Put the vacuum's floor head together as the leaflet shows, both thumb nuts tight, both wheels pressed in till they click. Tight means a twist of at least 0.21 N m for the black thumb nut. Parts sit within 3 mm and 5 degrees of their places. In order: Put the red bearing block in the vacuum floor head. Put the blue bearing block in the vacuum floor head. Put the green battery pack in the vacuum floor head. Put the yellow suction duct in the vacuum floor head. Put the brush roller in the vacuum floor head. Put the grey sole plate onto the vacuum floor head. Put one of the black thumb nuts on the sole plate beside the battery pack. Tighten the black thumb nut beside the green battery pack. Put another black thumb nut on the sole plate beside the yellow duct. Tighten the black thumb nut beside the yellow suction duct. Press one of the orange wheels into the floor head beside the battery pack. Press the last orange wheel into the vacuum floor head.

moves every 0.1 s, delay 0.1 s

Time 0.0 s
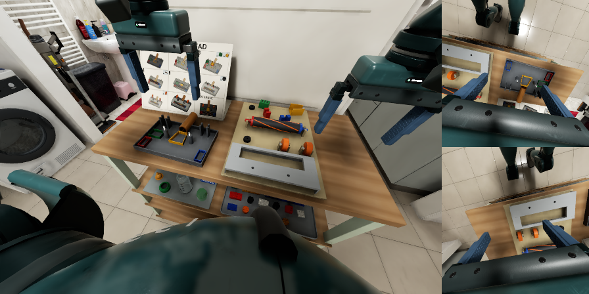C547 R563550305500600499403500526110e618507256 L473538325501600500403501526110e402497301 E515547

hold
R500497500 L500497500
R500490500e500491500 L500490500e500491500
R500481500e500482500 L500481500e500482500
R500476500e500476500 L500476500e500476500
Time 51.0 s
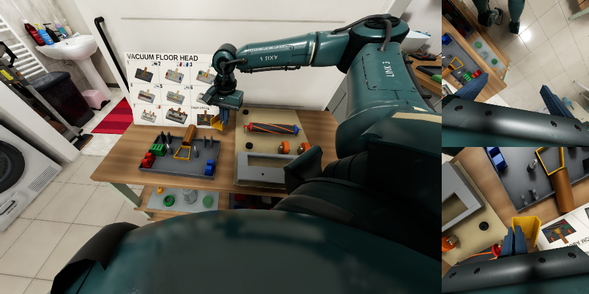C548 R499591358500600500406500534002e571523340 L410537272500600501418501443110e384497203 E466549

R444500469500480501500e449491509
R447501471500481501500
R457507477500485500500
R469514483500489500500
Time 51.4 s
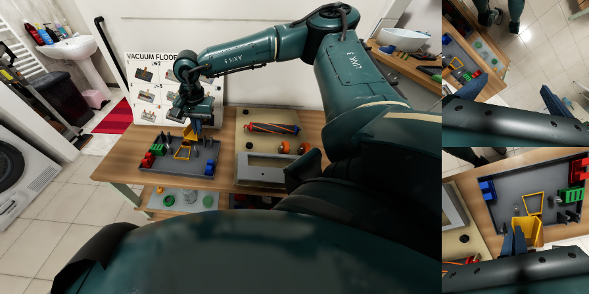C548 R477591345500600500400500507002e550519344 L410537272500600501418501443110e384497203 E466549

R483522491
R494528497500498501500
R500526500
R501518500
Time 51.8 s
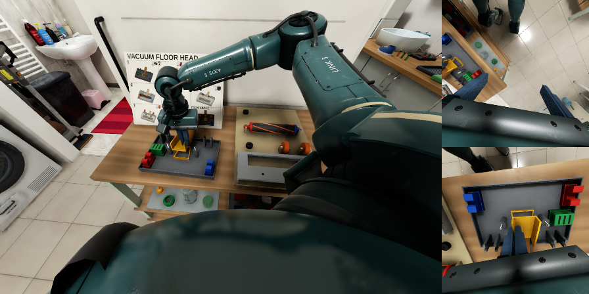C548 R468599341500600500400500497002e540523345 L410537272500600501418501443110e384497203 E466549

R500509500
hold
hold
hold
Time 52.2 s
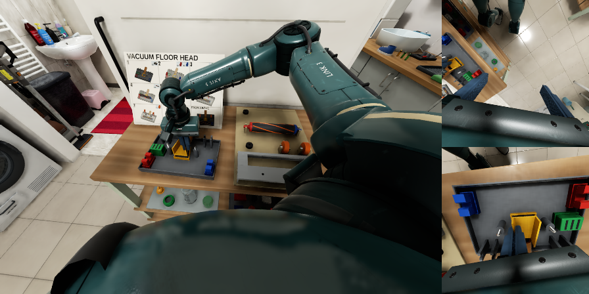C548 R468604340500600500400500497002e539526345 L410537272500600501418501443110e384497203 E466549

hold
R500500501
R501501501
R501502501500500499500
R501504501
R500505501
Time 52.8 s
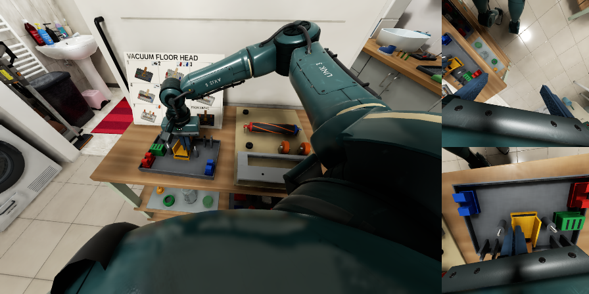C548 R468605341501600500400501497002e539526345 L410537272500600501418501443110e384497203 E466549

R500506500
R500506500
R500506500
R500505500
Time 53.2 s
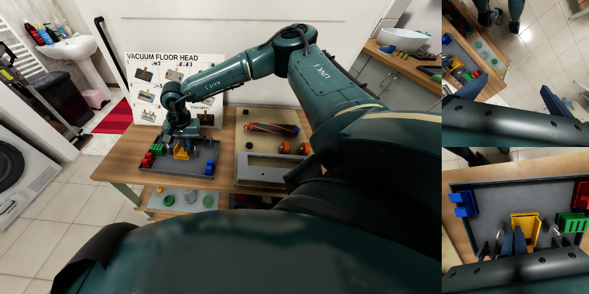C548 R468607341501600500400501497002e539527346 L410537272500600501418501443110e384497203 E466549

R500506500
R500506500
R500505500
R500503500
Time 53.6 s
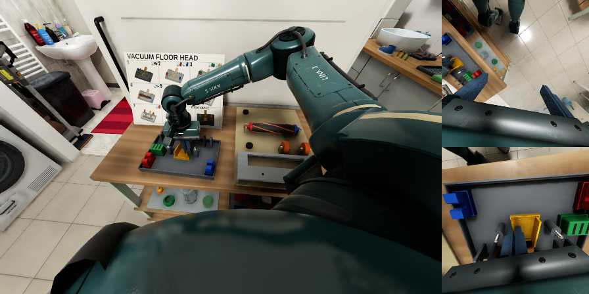C548 R468609341501600500400501497002e538528346 L410537272500600501418501443110e384497203 E466549

hold
hold
R500502500500500500511
hold
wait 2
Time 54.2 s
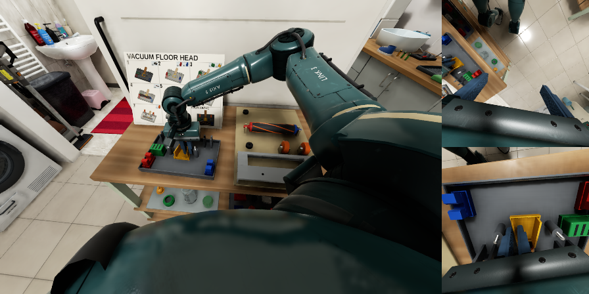C548 R468610341501600500400501497013e538529346 L410537272500600501418501443110e384497202 E466549

R500499500
hold
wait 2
R500493500
R500485500
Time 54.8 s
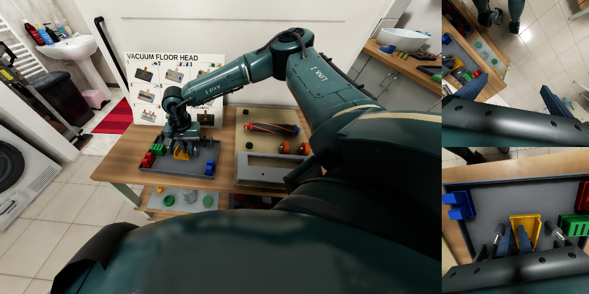C548 R468610341501600500400501497013e538529346 L410537272500600501418501443110e384497203 E466549

R500472500e504484498
R503463501500502500505e507480497
R515463505500508500500e521482497
R530471510500516500513e534488497
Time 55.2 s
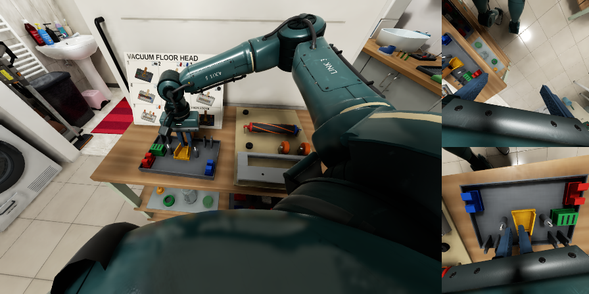C548 R469598341501600500400501499018e540523345 L410537272500600501418501443110e384497203 E466549

R546484517500526500500e548494495
R557494521500532500509e556501492
R563500522500535500500e562505487
R564500522500536500510e560509483
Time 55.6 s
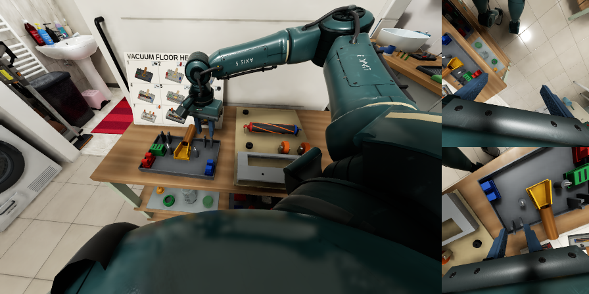C548 R489592348500600500407500536036e559521343 L410537272500600501418501443110e384497202 E466549

R564501522500536500500e557513479
R563501522500535500507e552515476
R563502522500535500500
R563503522500536500503
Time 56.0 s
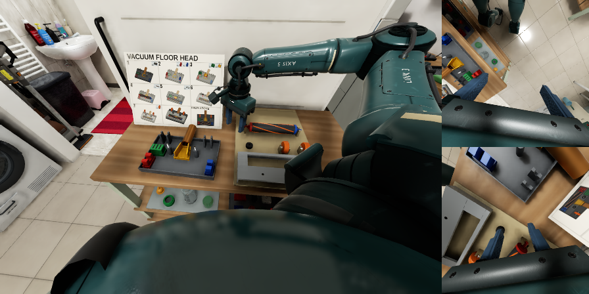C548 R515592357500600500437500578051e583525334 L410537272500600501418501443110e384497202 E466549

R563506522500536500500
R562508522500534500500
R557510520500531499500
R549510517500527499500
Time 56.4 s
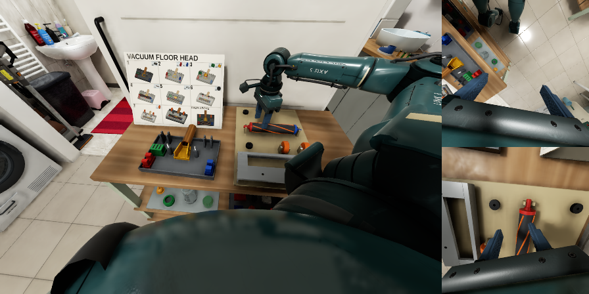C548 R541595367499600500483500598054e600534322 L410537272500600501418501443110e384497203 E466549

R534507512500519499500
R521504508500512500500
R509502504
hold
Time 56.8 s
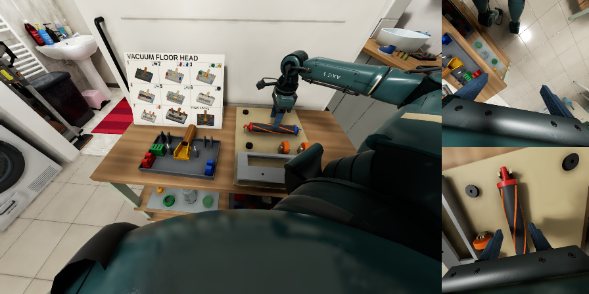C548 R554597371500600500508500600054e605539316 L410537272500600501418501443110e384497203 E466549

R500500500
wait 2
R499503500500501500500
R499507500
R500512501
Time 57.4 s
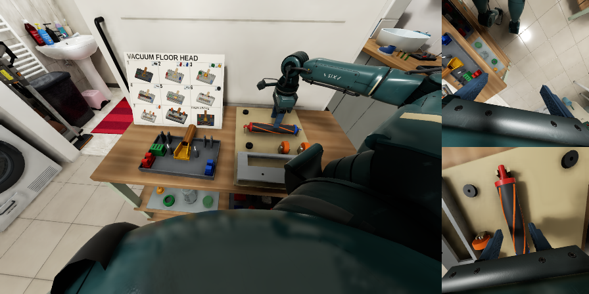C548 R554598371500600500509500600054e605539316 L410537272500600501418501443110e384497203 E466549

R500516501
R500518500
R500518500
R500514500
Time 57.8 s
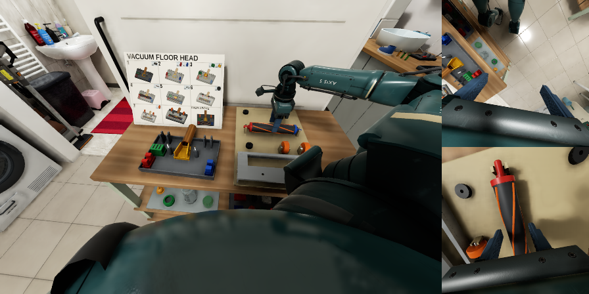C548 R554605371500600500509500600054e605539317 L410537272500600501418501443110e384497203 E466549

R500509500
R500504500
hold
hold
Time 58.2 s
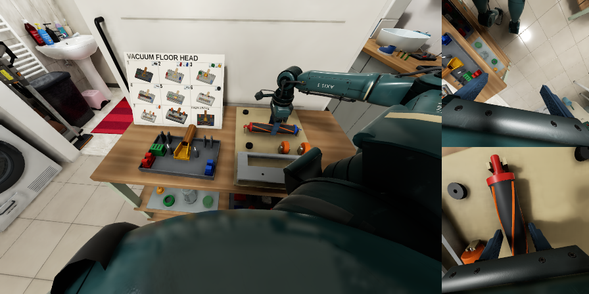C548 R554608371500600500509500600054e604539317 L410537272500600501418501443110e384497203 E466549

R500500500500500500474
hold
hold
hold
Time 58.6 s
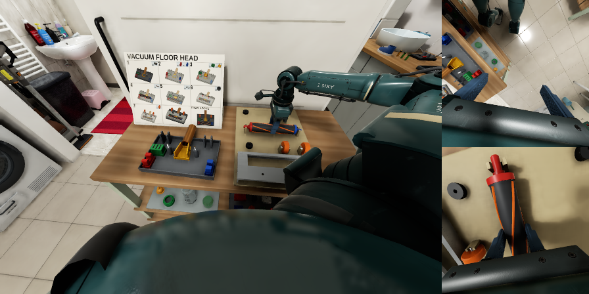C548 R554608371500600500509500600038e604539317 L410537272500600501418501443110e384497203 E466549

hold
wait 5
R500495499
R500487499
R499474500
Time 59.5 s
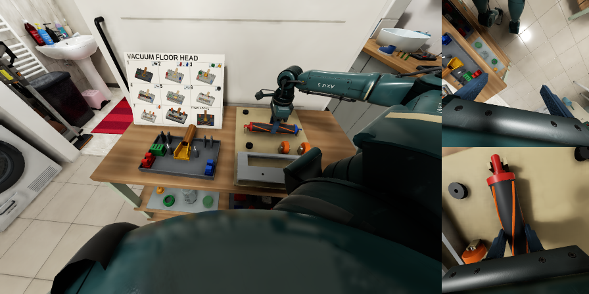C548 R554606371500600500509500600038e605539317 L410537272500600501418501443110e384497202 E466549

R498465499
R491466492
R482473484
R469484473
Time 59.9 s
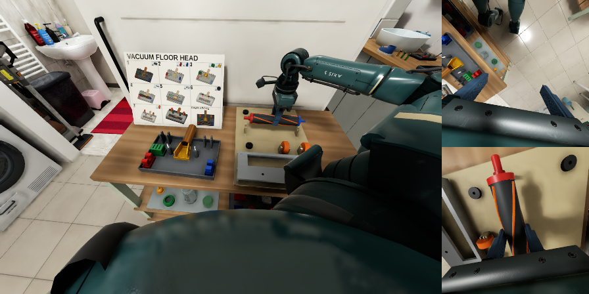C548 R552594369500600500509500600038e605539316 L410537272500600501418501443110e384497202 E466549

R458494464500499500500
R452499459500498500500
R451500458
R451500458e477486522
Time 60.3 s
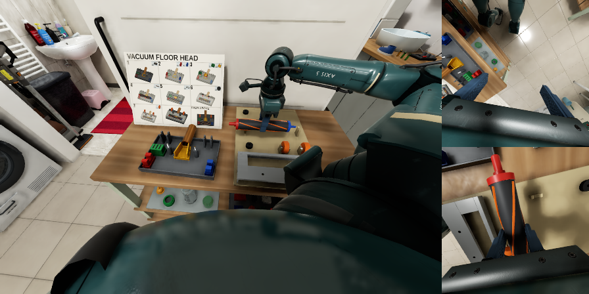C548 R532591352500600501507499600038e601536321 L410537272500600501418501443110e384497203 E466549

R450501458499499501500e473481525
R451500458499498501500e466479527
R452500459e459480528
R456500462e457482526
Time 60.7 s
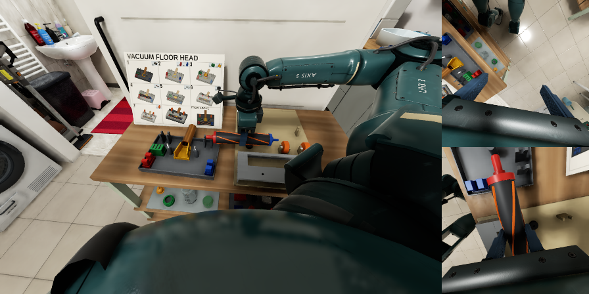C548 R515591337500600500505500600038e591529329 L410537272500600501418501443110e384497203 E466549

R462500468500499501500e459485521
R473500478
R484500486
R492499494
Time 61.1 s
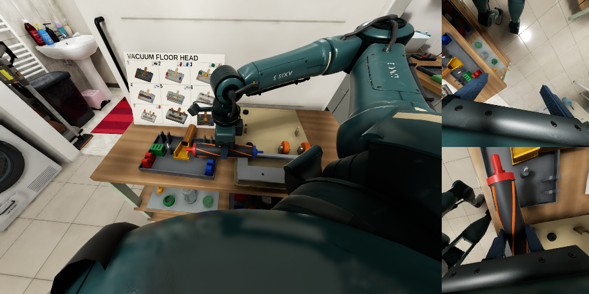C548 R501592325500600501505499600038e575523338 L410537272500600501418501443110e384497203 E466549

hold
R500500500
hold
hold
B502503499
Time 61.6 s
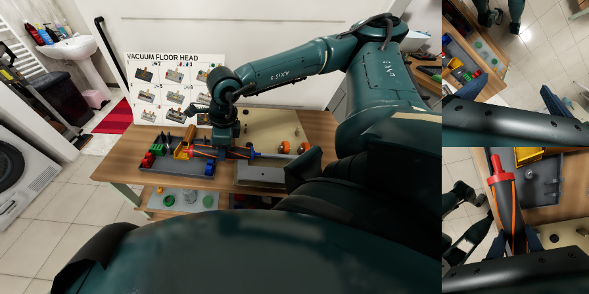C548 R500592324500600500505500600038e573523339 L410537272500600501418501443110e384497202 E466549

B507509497
B512516495
B517523493
B520528491
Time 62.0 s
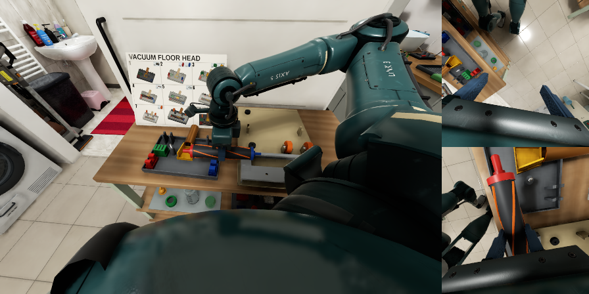C548 R500592324500600500505500600038e574523339 L410537272500600501418501443110e385497202 E466549

B523531489
B526534488
B527536488
B527536488
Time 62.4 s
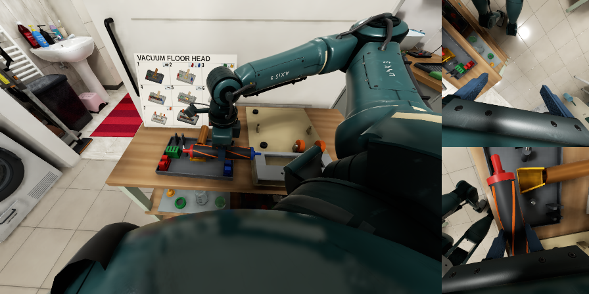C548 R500592324500600500505500600038e573523339 L410537272500600501418501443110e384497202 E466549

B526534488
B524532489
B521528491
B517523492
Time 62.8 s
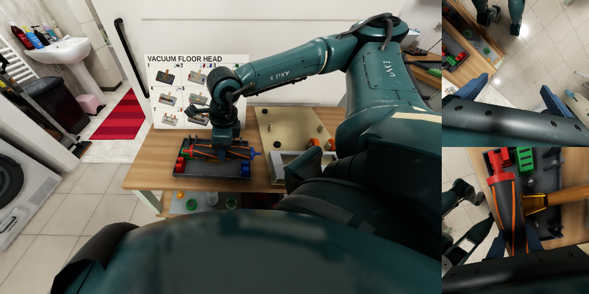C548 R500592324500600500505500600038e574523339 L410537272500600501418501443110e386497202 E466549

B513517494
B508511496
B504505499
hold
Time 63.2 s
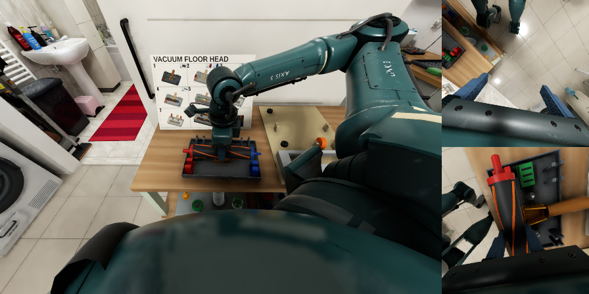C548 R500592324500600500505500600038e573523339 L411537272500600501418501443110e384497202 E466549

hold
hold
hold
hold
R501504500500500499500
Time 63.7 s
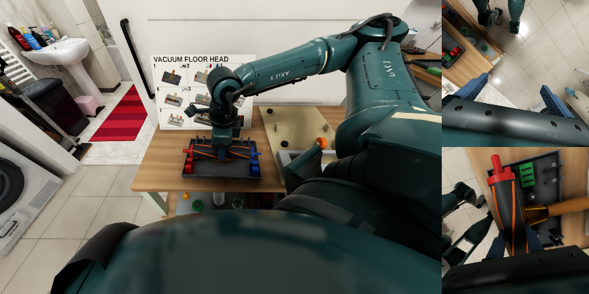C548 R500592324500600500505500600038e573523339 L410537272500600501418501443110e384497203 E466549

R501510499500500498500
R502518499500500497500
R502522499499500496500
R502520499499500496500
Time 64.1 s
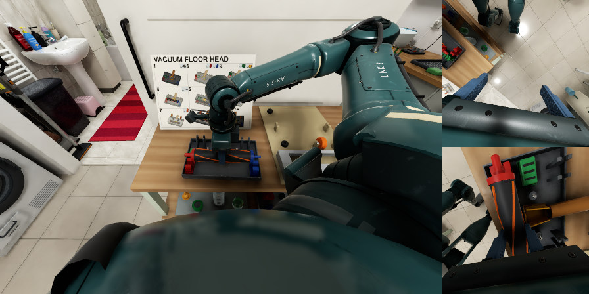C548 R501597324503600500505500600038e571524340 L410537272500600501418501443110e384497203 E466549

R501514498
R501507499500499499500
hold
hold
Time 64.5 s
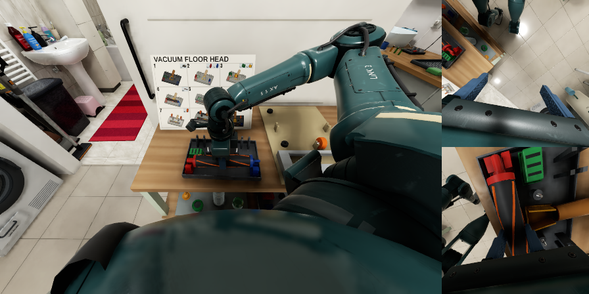C548 R501602323506600499504500600038e568526342 L410537272500600501418501443110e384497203 E466549

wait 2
R499500500
R499501500
R500503500501500500500
R500505501
R500506500
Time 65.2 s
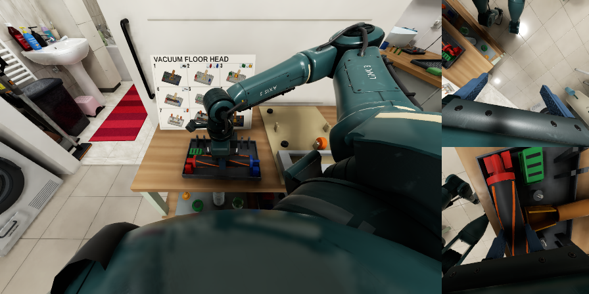C548 R501603324506600500504500600038e568526342 L410537272500600501418501443110e384497202 E466549

R500505500
R499504500
R497504500
R497503500
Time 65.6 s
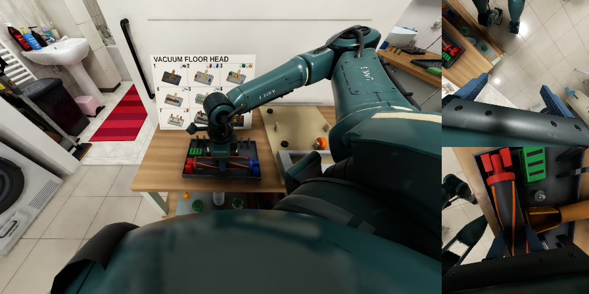C548 R501605324507600500504500600038e566528342 L410537272500600501418501443110e384497203 E466549

R497502501
R498502500500500501500
R499503500500500502500
R501504500500500503500
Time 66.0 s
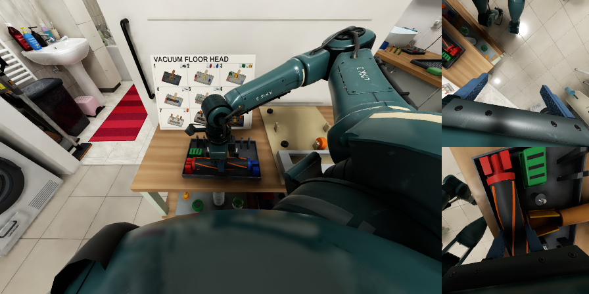C548 R500606324506600500504500600038e566528343 L410537272500600501418501443110e384497202 E466549

R501505500500500503500
R501505500500500503500
R501504500500500502500
R501503500500500502500
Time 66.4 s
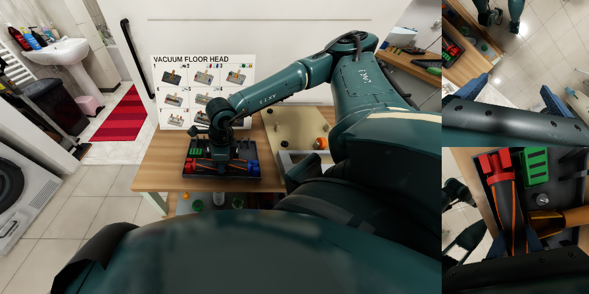C548 R500608324502600500504500600038e568530342 L410537272500600501418501443110e384497202 E466549

R500502500
R500502500
R500501500
hold
hold
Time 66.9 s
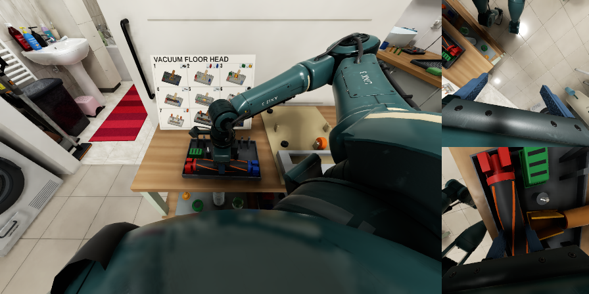C548 R501609324500600500504500600038e569530342 L410537272500600501418501443110e384497203 E466549

R500501500500500500510
R500501500500500500509
hold
hold
hold
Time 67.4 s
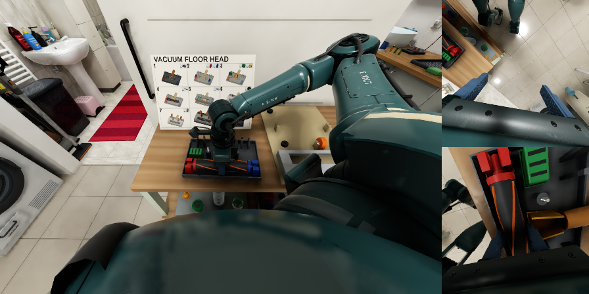C548 R500610324500600500504500600047e569530342 L410537272500600501418501443110e384497203 E466549

hold
R500493500
R500485500e504491498
R500471500e506485496
R503462500500502500500e510483493
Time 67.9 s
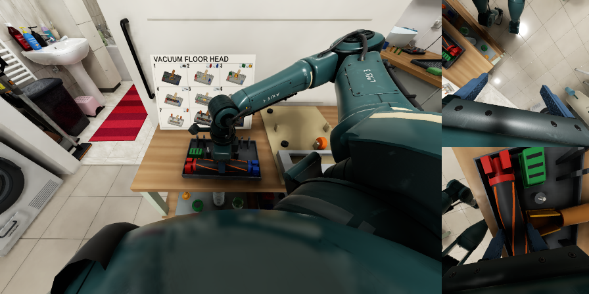C548 R501605324500600500504500600047e570529341 L410537272500600501418501443110e384497203 E466549

R514464504500514500500
R528474509500527500500
R539486512500538500500
R545495512500544500505
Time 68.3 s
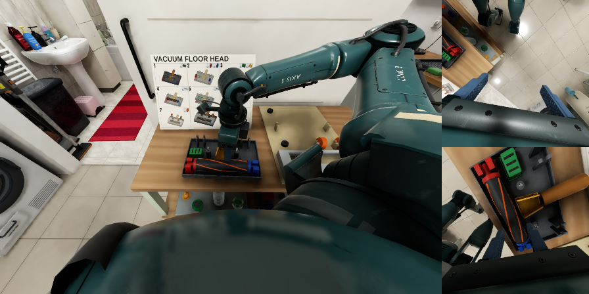C548 R508592326500600500529500596047e579525336 L410537272500600501418501443110e384497203 E466549

R547500511499546500500
R547501509499546500510
R546501507500546500500
R546500504500546499507
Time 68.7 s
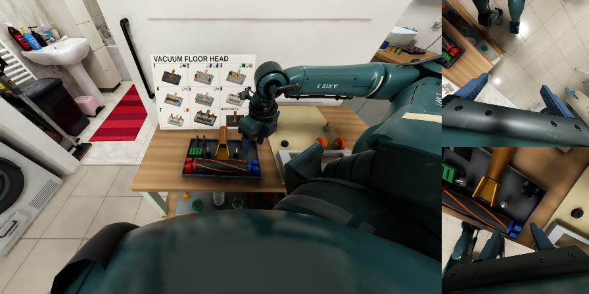C548 R527591330499600500582501558060e600534322 L410537272500600501418501443110e384497202 E466549

R546500501500546499500
R545500499500545500500e524529452
R542501497500543500500e519528453
R537501496500538500500e512519459
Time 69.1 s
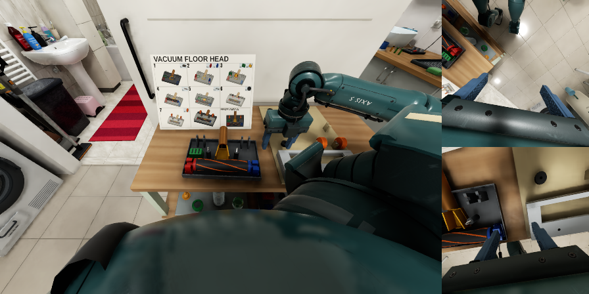C548 R546591331499600500600501496067e613546303 L410537272500600501418501443110e384497203 E466549

R527500497500528499500e509506471
R518500498500519499503e506500481
R515500498500516499500e505498484
R518501496500518500500e505495479
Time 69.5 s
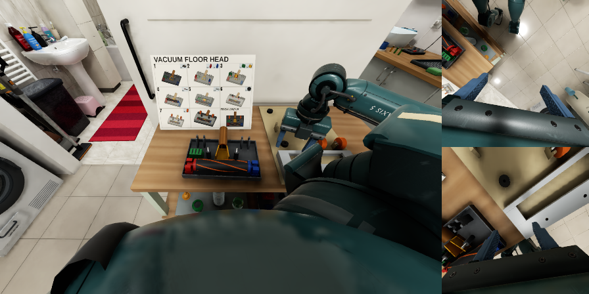C548 R556592330500600500591500459070e617551289 L410538272500600501418501443110e384497202 E466549

R526502493500527500500e507492468
R535504490500537500500e506490458
R540506487500543500500e505491449
R542508484500545500500e501497446
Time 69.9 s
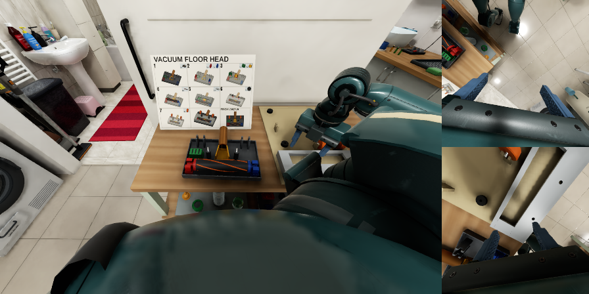C548 R568593326500600500565500424070e620549276 L410537272500600501418501443110e384497203 E466549

R539509483500543500500e498496449
R535509483500539500500e495489458
R526507488500529500500
R517504492500518500500
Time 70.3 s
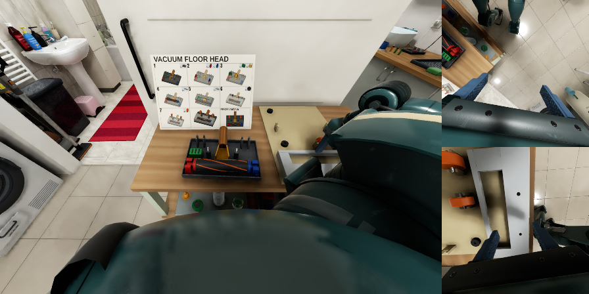C548 R585596319500600500507500400070e619545253 L410537272500600501418501443110e384497203 E466549

R508502497500508500500
hold
hold
hold
hold
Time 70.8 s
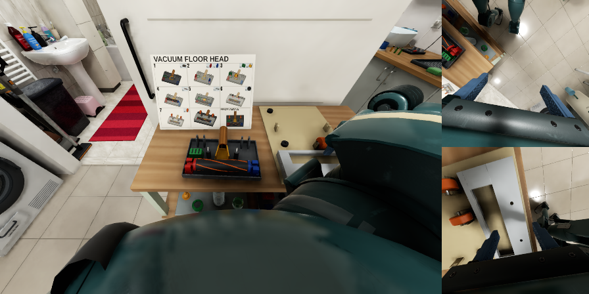C548 R587597318500600500500500400070e619545250 L410537272500600501418501443110e384497203 E466549

R499505500
R499511500
R498519500
R498523501
R499520500e500503501
